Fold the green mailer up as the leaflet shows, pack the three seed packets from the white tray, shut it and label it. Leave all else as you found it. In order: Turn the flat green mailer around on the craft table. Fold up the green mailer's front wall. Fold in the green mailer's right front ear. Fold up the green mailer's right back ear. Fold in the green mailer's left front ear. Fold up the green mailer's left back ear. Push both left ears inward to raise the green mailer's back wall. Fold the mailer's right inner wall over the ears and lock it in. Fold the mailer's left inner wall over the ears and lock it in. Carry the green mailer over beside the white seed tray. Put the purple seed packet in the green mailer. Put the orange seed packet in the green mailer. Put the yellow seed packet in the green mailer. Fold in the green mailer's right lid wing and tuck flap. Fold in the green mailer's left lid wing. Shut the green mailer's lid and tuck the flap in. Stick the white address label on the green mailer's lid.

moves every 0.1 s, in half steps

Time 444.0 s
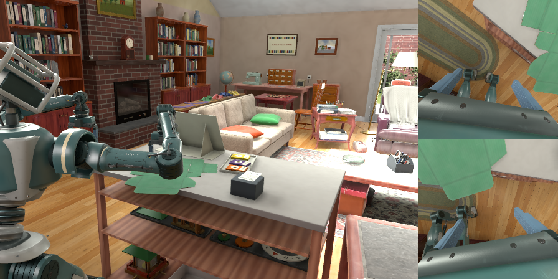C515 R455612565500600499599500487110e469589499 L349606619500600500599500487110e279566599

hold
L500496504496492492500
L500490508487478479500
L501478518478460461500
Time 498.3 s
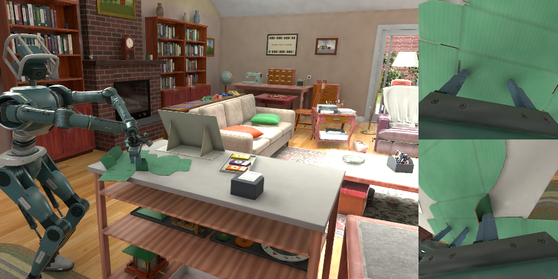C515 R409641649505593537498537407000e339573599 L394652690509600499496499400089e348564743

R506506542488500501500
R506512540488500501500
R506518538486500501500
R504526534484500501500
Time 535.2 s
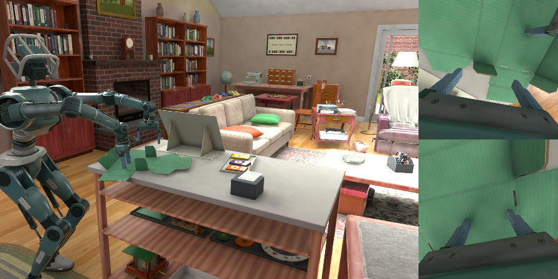C515 R386653667509600500498500400080e342562614 L412629707497600500400497503110e348567741

L504504502500500500500
L504508500
L504520500500502502500
L504536500
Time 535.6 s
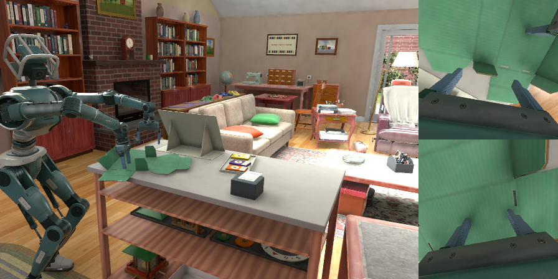C515 R386653667509600500498500400080e342562614 L412631707497600500400497503110e348568741

L504548502500502500500
L504554502500504500500e500518496
L504550502
L502542500500504500500
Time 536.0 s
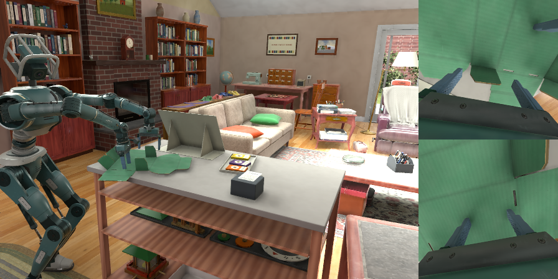C515 R386653667509600500498500400080e342562614 L412640707497600501400497506110e348572739

L496528502
L488510503
L486500501
L486494501
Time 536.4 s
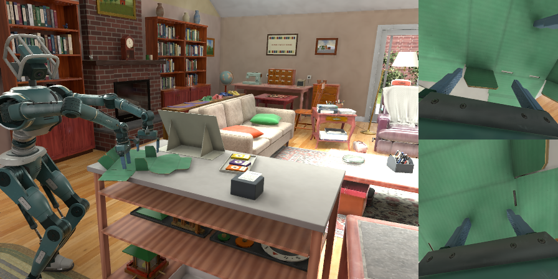C515 R386653667509600500498500400080e342562614 L410643708497600500400497507110e348572744

L488488501500500504500
L490482501500500506500
L486480499500500508500
L482480501
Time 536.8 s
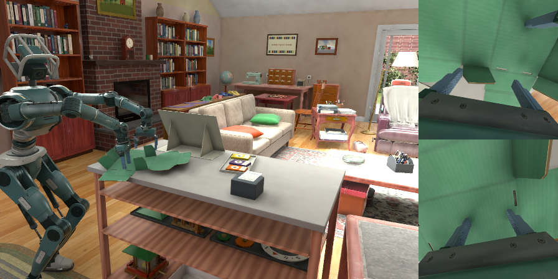C515 R386653667509600500498500400080e342562614 L407638708495600501400495507110e348569746

L474480501500500506500
L470482502500500508500
L464486500501500510500
L460492502501500510500
